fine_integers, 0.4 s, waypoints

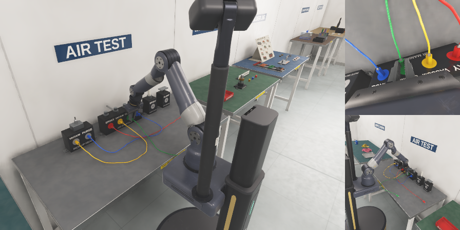R 615 -36 64, 30 0 -95, 2 100 0, 14. Base. Camera -366 724 800, 56 -66 -50, -75 -66 3
61517,-3573,6379,285,28338,11,1428,0,0,0

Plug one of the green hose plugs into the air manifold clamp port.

63392,-3593,6623,283,27971,-5,27,34,-59,0
